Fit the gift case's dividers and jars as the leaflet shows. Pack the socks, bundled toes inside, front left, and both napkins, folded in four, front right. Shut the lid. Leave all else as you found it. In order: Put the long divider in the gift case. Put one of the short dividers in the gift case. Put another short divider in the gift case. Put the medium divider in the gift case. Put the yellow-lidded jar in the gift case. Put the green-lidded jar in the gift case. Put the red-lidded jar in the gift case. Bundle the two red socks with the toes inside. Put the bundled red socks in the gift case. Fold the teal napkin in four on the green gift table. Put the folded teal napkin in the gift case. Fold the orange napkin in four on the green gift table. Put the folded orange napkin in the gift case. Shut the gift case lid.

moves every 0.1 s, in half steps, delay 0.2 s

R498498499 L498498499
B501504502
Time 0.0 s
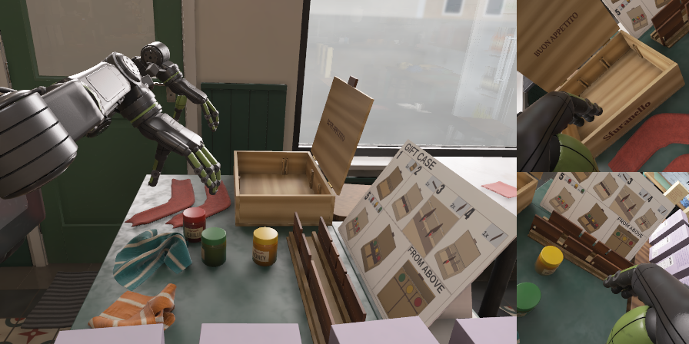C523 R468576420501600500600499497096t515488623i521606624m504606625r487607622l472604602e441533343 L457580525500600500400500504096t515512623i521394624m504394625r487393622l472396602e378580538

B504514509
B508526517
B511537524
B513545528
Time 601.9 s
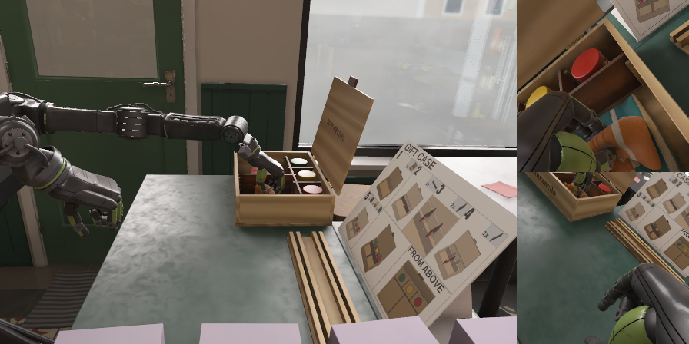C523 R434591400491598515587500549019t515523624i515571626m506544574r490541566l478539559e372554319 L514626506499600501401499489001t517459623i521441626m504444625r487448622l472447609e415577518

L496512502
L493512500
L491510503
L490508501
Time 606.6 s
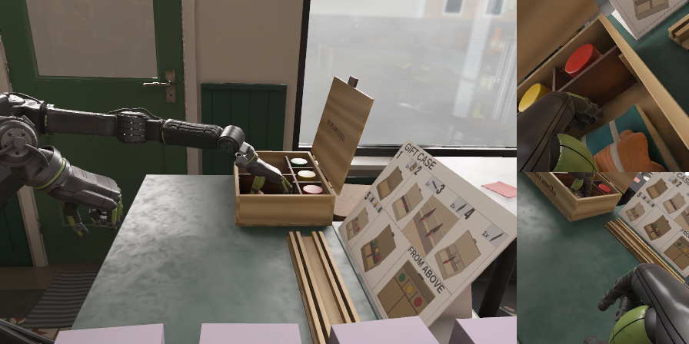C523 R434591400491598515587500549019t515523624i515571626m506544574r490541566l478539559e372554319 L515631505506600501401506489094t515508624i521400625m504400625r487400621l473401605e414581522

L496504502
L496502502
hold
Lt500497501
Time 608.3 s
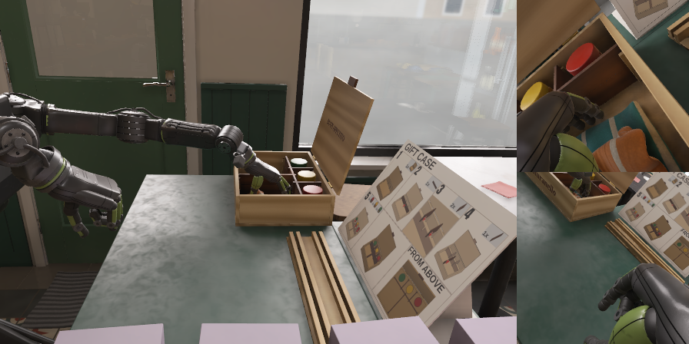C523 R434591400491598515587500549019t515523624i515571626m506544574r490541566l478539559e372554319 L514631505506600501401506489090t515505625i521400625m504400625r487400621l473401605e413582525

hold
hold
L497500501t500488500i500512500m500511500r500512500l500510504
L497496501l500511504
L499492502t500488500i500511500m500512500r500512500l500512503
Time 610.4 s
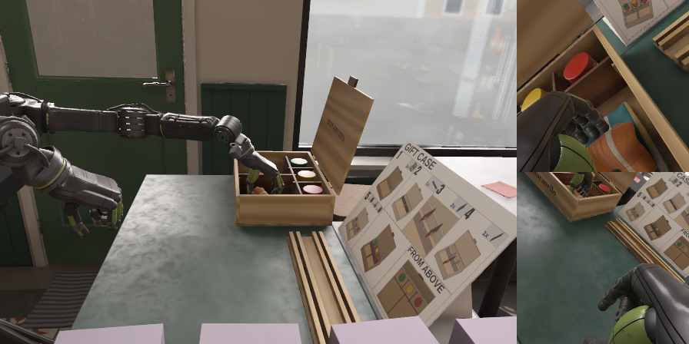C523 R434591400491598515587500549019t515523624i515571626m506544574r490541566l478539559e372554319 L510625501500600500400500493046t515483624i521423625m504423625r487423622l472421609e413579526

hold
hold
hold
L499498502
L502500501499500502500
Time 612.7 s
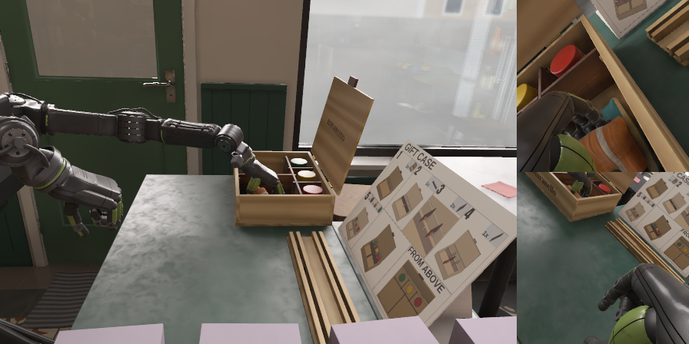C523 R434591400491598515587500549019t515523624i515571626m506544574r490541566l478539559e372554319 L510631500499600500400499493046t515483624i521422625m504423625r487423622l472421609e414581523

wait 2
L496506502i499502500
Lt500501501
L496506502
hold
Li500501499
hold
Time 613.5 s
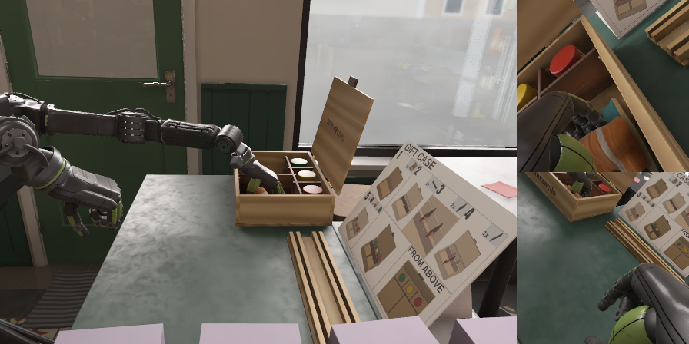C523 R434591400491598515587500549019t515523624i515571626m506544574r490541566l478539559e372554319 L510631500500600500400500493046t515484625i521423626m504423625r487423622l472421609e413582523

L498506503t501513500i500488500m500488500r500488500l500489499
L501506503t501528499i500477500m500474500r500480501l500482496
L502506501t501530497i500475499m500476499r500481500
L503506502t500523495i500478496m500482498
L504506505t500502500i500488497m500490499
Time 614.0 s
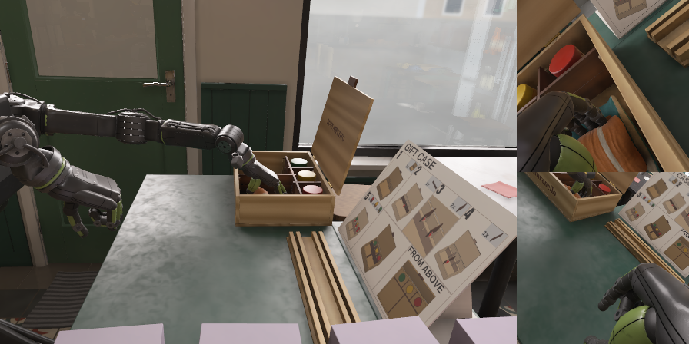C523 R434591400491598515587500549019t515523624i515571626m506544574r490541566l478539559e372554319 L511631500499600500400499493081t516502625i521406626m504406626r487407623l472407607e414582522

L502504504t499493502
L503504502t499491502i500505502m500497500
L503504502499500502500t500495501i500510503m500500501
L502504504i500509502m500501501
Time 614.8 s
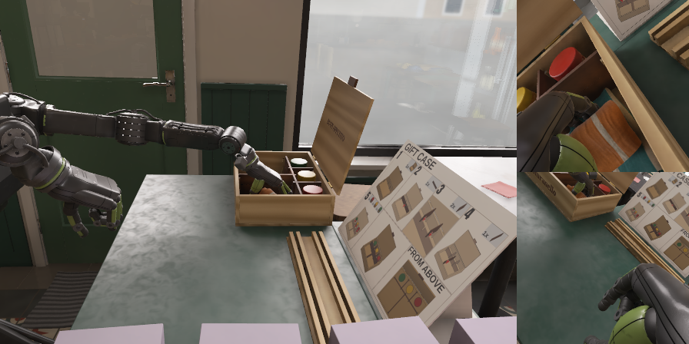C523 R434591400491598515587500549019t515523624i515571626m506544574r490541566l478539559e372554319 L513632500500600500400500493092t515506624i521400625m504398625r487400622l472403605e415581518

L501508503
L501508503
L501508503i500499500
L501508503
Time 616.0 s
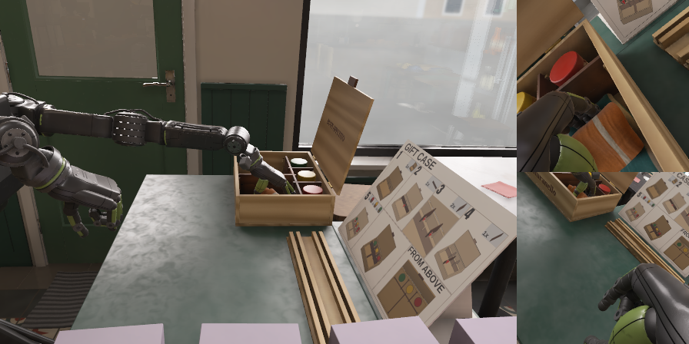C523 R434591400491598515587500549019t515523624i515571626m506544574r490541566l478539559e372553319 L516631501500600500400500493090t515506624i521400625m504401625r487400622l472403605e417578508

Li500501500
Lm500497501
hold
L493504503t500488500i499513500m500512500r500511500l500510504
L493498503i499514500
L493486503t500489500i500511500m500512500r500511500
L494470501t500496500m500505500r500504500
L494458501t500498500i500502500m500501500r500507500l500504500
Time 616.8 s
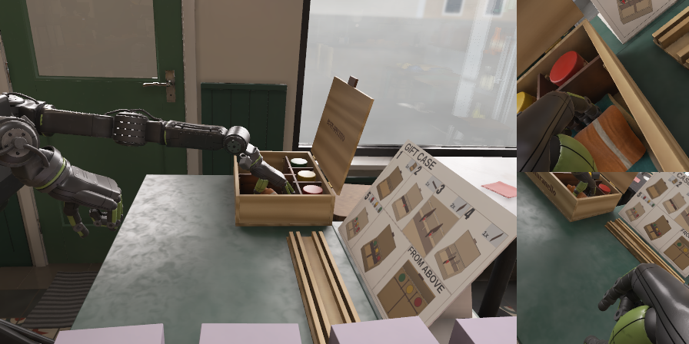C523 R434591400491598515587500549019t515523624i515571626m506544574r490541566l478539559e372554319 L516631501500600500400500493072t515497625i521411625m504408625r488409622l472410609e416579509

L492454505t500491500i500505500m500502500r500506500l500505500
L490452508t500498500i500502500m500501500r500506500
L487454513t500492500i500506500m500504500r500504500l500503500
L483454515t500503500i500497500m500501500r500496500l500496500
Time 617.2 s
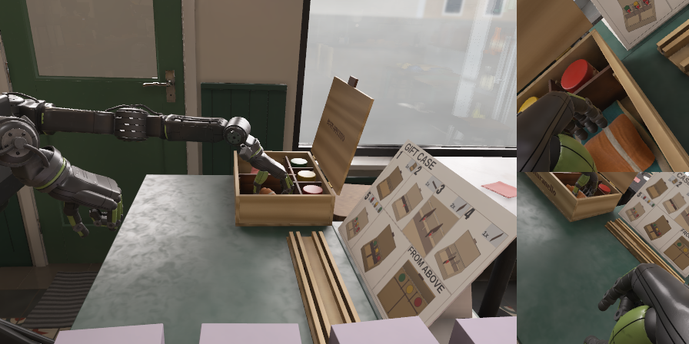C523 R434591400491598515587500549019t515523624i515571626m506544574r490541566l478539559e372554319 L516624501499600500400499493060t515491625i521417625m504414625r488417622l472416609e416576512

L481456519l501496500
L480460520i500496500l500496500
L478462519499500497500l500499500
L477464521
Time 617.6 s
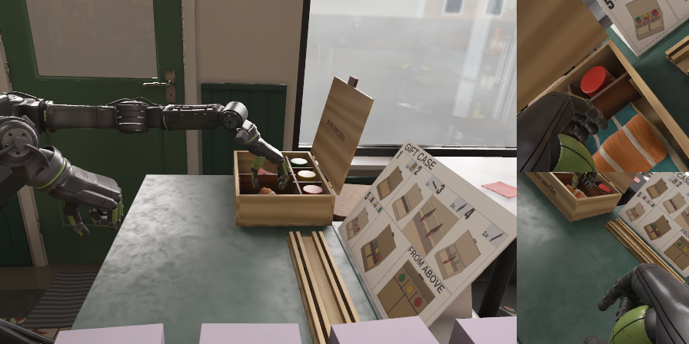C523 R434591400491598515587500549019t515523624i515571626m506544574r490541566l478539559e372554319 L513614504499600500400499492058t515489625i521417625m504416625r488416622l472414609e415573521

L476468522499500497500
L481476519499500497500e487488535
L486484515499500497500e492492523
L490488508
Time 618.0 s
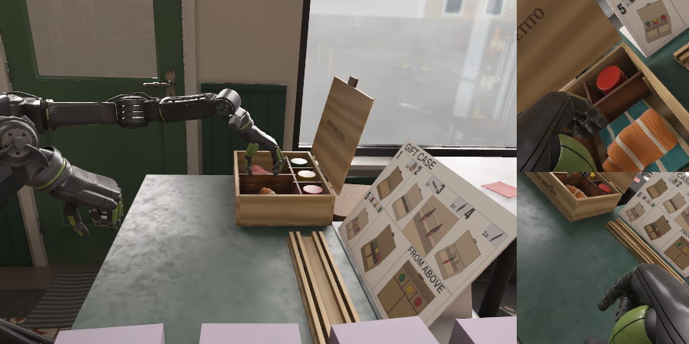C523 R434591400491598515587500549019t515523624i515571626m506544574r490541566l478539559e372554319 L508607508501600500400501492060t515491625i521416625m504416625r488415622l472413609e412572531

hold
hold
hold
hold
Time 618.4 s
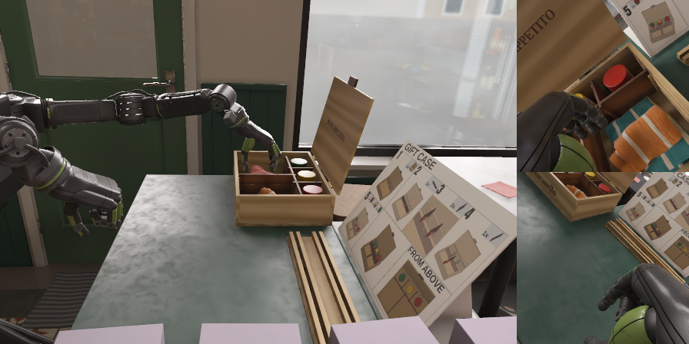C523 R434591400491598515587500549019t515523624i515571626m506544574r490541566l478539559e372554319 L506605510502600500400502492060t515491625i521416625m504416625r488415622l472413609e410571535

L497498501 B501500500
L493498500 B502500500
L490498501 B504500500
L489500502 B505500500
L487500501 B506500500
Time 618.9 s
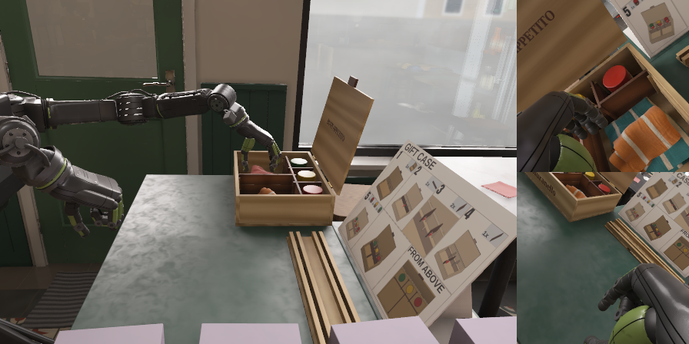C523 R435591400491598515587500549019t515523624i515571626m506544574r490541566l478539559e372554319 L506605510502600500400502492060t515491625i521416625m504416625r488415622l472413609e410571535

L484498502 B507500500
L481496500 B508500500
L479498499 B509500500
L478498500 B510500500
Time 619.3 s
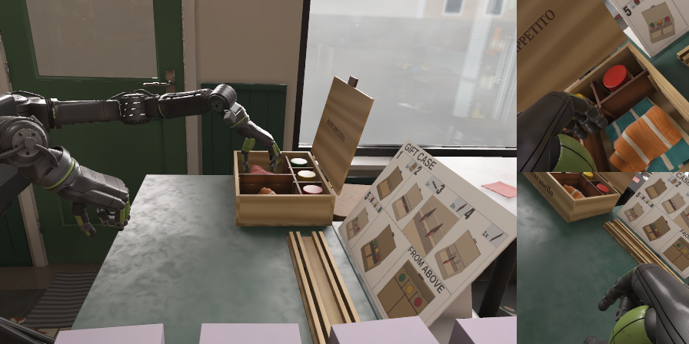C523 R438591400491598515587500549019t515523624i515571626m506544574r490541566l478539559e375554320 L506605510502600500400502492060t515491625i521416625m504416625r488415622l472413609e412572538

L477498499 B511500500
L474498500 B512500500
L472498499 B512500500
L472498499 B513500500
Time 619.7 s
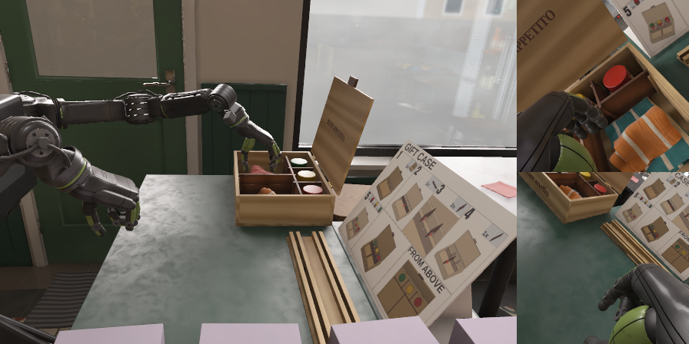C523 R441591400491598515587500549019t515523624i515571626m506544574r490541566l478539559e379554320 L506605510502600500400502492060t515491625i521416625m504416625r488415622l472413609e414573543

L471498498 B514500500
L469498499 B515500500
L469498499 B515500500
L468498498 B515500500
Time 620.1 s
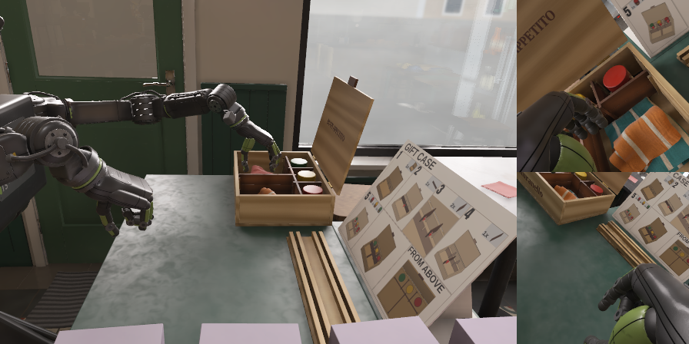C523 R448591401491598515587500549019t515523624i515571626m506544574r490541566l478539559e385554320 L506605510502600500400502492060t515491625i521416625m504416625r488415622l472413609e417574548

L465498499 B516500500
L465498499e484494521 B517500500
L465498499 B517500500
L466498497 B517500500
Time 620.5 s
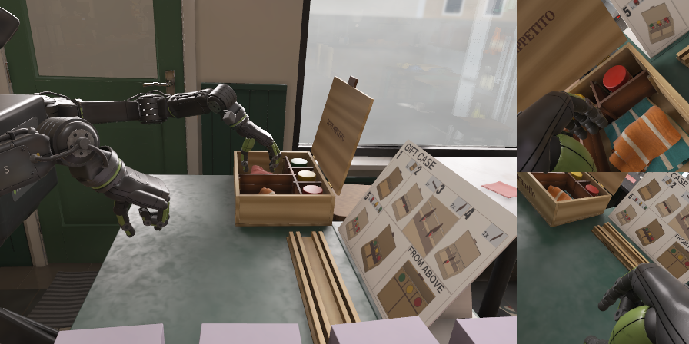C523 R454591402491598515587500549019t515523624i515571626m506544574r490541566l478539559e392554321 L506605510502600500400502492060t515491625i521416625m504416625r488415622l472413609e420575553

L465500499 B516500500
L465498499 B516500500
L463496498 B516500500
L466496497 B517500499
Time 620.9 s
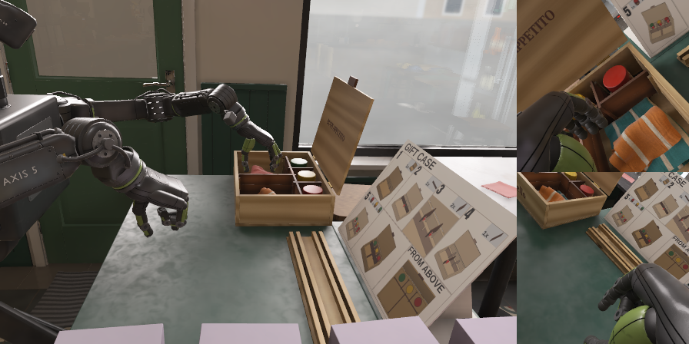C523 R463591402491598515587500549019t515523624i515571626m506544574r490541566l478539559e399553321 L506605510502600500400502492060t515491625i521416625m504416625r488415622l472413609e424574558

L468498498 B516500500
L468498498 B516500500
L466498497 B516500500
L469498496 B515500500
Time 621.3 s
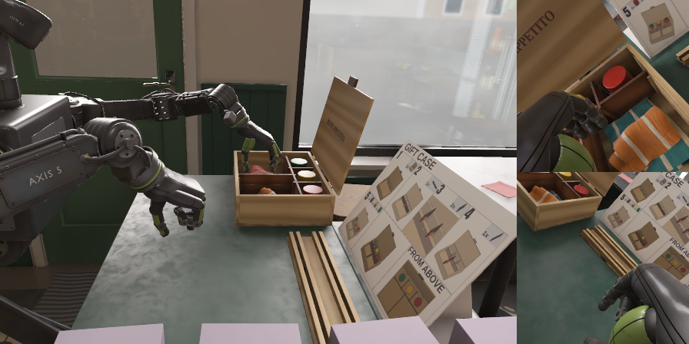C523 R470591403491598515587500549019t515523624i515571626m506544574r490541566l478539559e406553322 L506605510502600500400502492060t515491625i521416625m504416625r488415622l472413609e428575562

L469500499 B514500500
L472498499 B513500500
L472498499 B513500500
L475498498 B512500500
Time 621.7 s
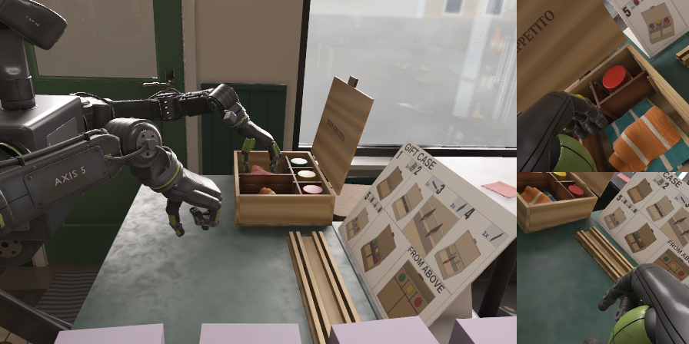C523 R476591403491598515587500549019t515523624i515571626m506544574r490541566l478539559e413553322 L506605510502600500400502493060t515491625i521416625m504416625r488415622l472413609e431575565

L477498499 B511500500
L477498499 B510500500
L479498499 B510500500
L482498498 B508500500
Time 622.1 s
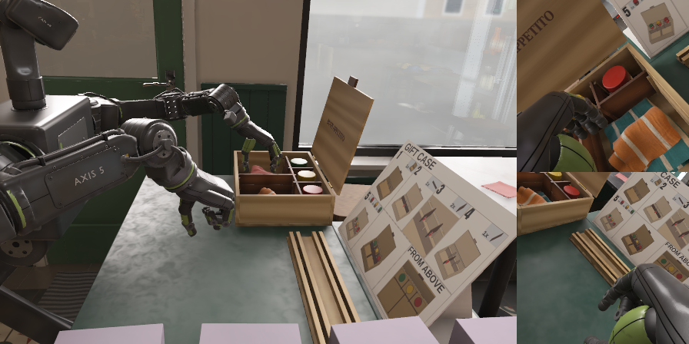C523 R481591404491598515587500549019t515523624i515571626m506544574r490541566l478539559e418553323 L506605510502600500400502493060t515491625i521416625m504416625r488415622l472413609e434575567

L484498499 B507500500
L486496500 B506500500
L488496500 B505500500
L490498501 B504500500
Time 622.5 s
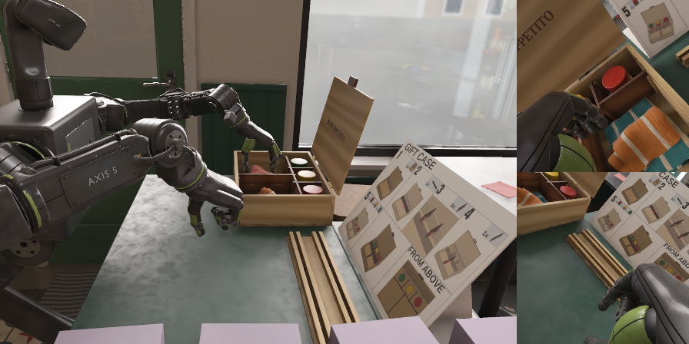C523 R485591404491598515587500549019t515523624i515571626m506544574r490541566l478539559e422553323 L506605510502600499400502493060t515491625i521416625m504416625r488415622l472413609e436576569

B503500500
hold
hold
L496498499
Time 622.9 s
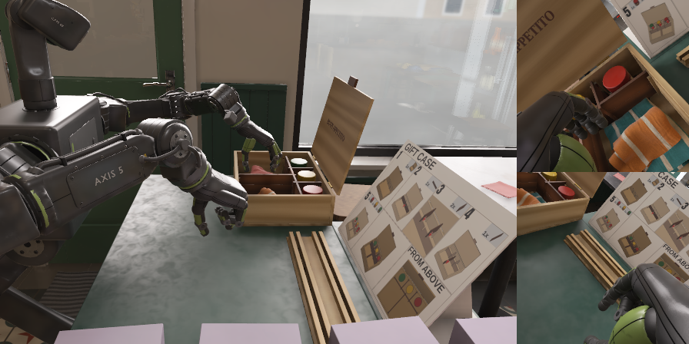C523 R487591404491598515587500549019t515523624i515571626m506544574r490541566l478539559e424553323 L507605510502600499400502492060t515491625i521416625m504416625r488415622l472413609e437576570

hold
hold
hold
L501500498500498500500t500499500i500501500r500502500l500502500
L506504494500496500500t500493500i500504500m500502500
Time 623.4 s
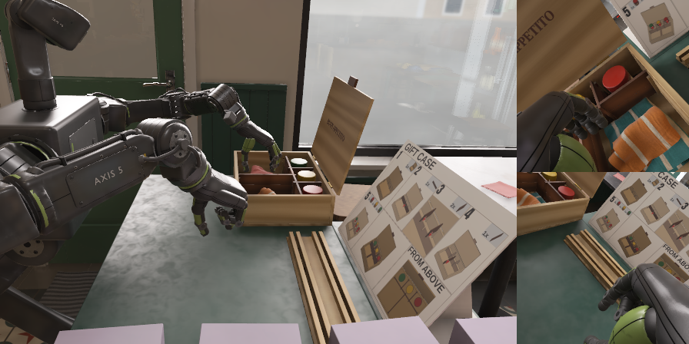C523 R486591404491598515587500549019t515523624i515571626m506544574r490541566l478539559e424553323 L506605510502600499400502493060t515491625i521416625m504416625r488415622l472413609e437576570

L515510491500494500500t500497500i500502500m500501500
L522514488500492500500t500491499i500505500m500503500
L526518486500490500500t500502500i500499500m500501500
L527520484502488501500
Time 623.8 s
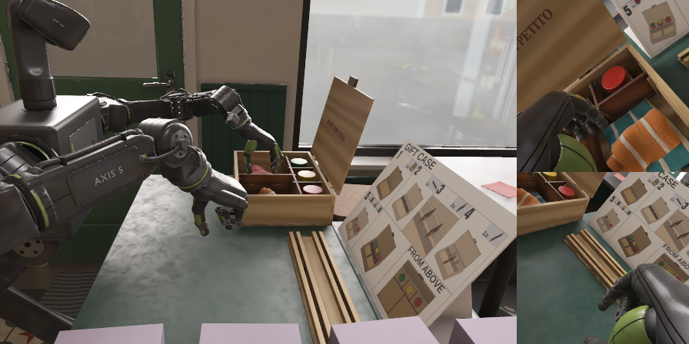C523 R486591404491598515587500549019t515523624i515571626m506544574r490541566l478539559e424553323 L508606509502600500401502490054t515487625i521419625m504417625r488417622l472416610e439576568

L528522483502488501500
L527522484500488500500
L522524488500490500500
L517526489500492500500
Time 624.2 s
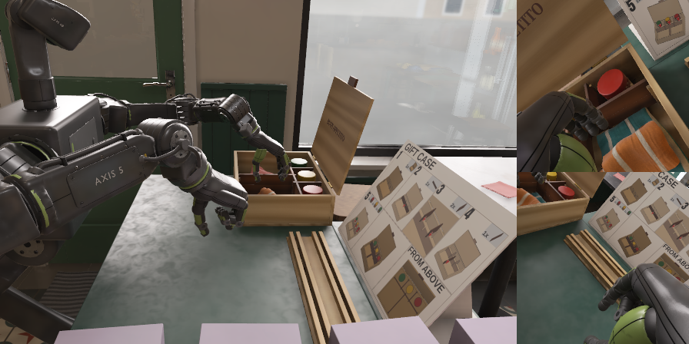C523 R486591404491598515587500549019t515523624i515571626m506544574r490541566l478539559e424553323 L515611505501600500402501481055t515488625i521418625m504418625r488417622l472416610e446578562

L510532492
L505536496
L503534499
L500532500
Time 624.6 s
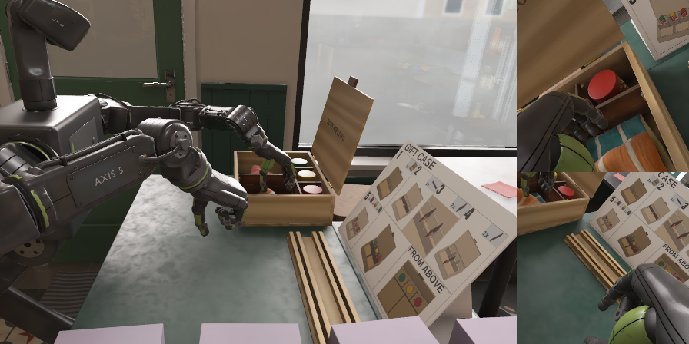C523 R486591404491598515587500549019t515523624i515571626m506544574r490541566l478539559e424553323 L519618502500600500403500476056t515488625i521418625m504418625r488417622l472416610e449581558

L500522500
L497514501
L497506501500498500500
hold
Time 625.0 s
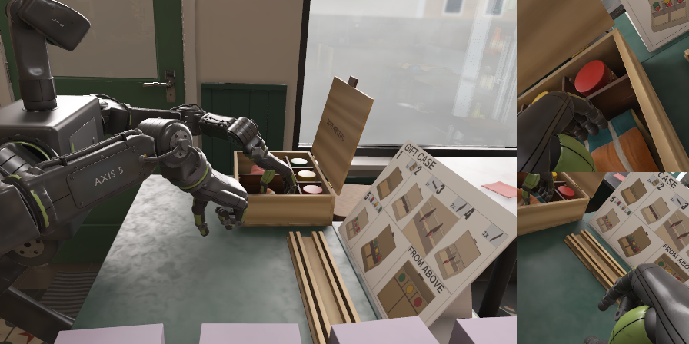C523 R486591404491598515587500549019t515523624i515571626m506544574r490541566l478539559e424553323 L520625502500600500403500476056t515488625i521418625m504418625r488417622l472416610e449585558

hold
hold
Lt500489500i500512500m500512500r500512500l500511500
L497498501
L493498500t500489500i500512500m500512500r500512500l500510499
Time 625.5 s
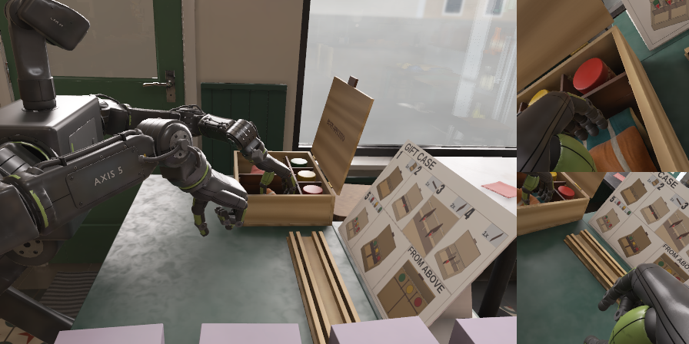C523 R486591404491598515587500549019t515523624i515571626m506544574r490541566l478539559e424553323 L519625502501600500403501475055t515488625i521418625m504419625r488417622l472416610e449585557

Lt500489500i500507500m500505500l500510500
L493498500t500496500i500505500m500505500r500506500l500505500
L493498500t500495500i500505500m500504500r500505500l500504500
L493498500t500496498i500503499m500502499r500507500l500505500e497496505
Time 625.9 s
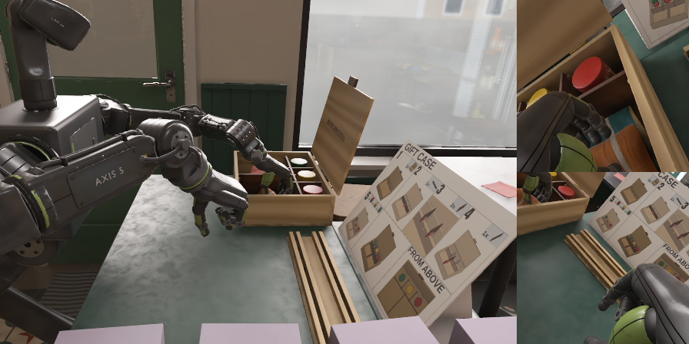C523 R486591404491598515587500549019t515523624i515571626m506544574r490541566l478539559e424553323 L519626502500600500403500475028t515475625i521432625m504432625r488431622l472430609e449585558

Lt501488497i500506499m500503499r500506500l500506500e499490504
L496498499t501483495i500508498m500504499
L493498500m500504499
L493498500t500493498r500502500l501502500
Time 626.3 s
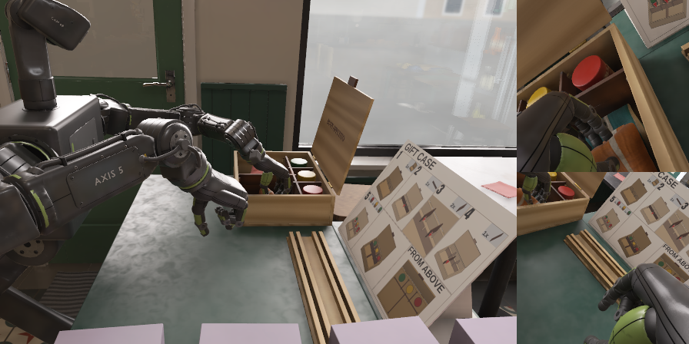C523 R486591404491598515587500549019t515523624i515571626m506544574r490541566l478539559e424554323 L518626502500600500403501475016t516467623i521438625m504436625r488439622l472437609e448584558

L493500500t500499500i500502500r500503500l501502500
L493500500t500502501i500501500l500502500
L496498499t500504501m500500501l500502500
L496498499t499504501i499500500
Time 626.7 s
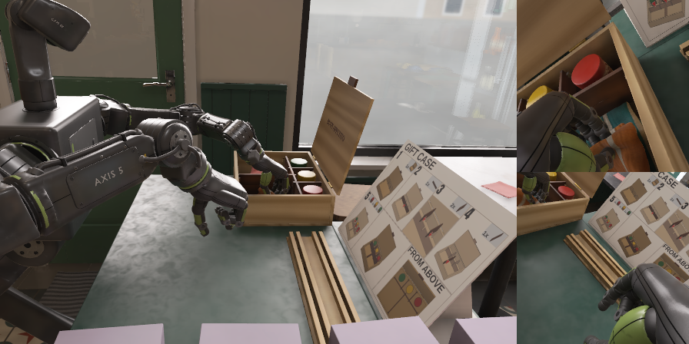C523 R486591404491598515587500549019t515523624i515571626m506544574r490541566l478539559e424554323 L517626501500600500403500475003t516458621i521441624m504440624r488442622l473440609e448584558

L497498501t499504502i500499501r500501500
hold
Lt500502501l500501500
Lm500501500r500502500l500502500
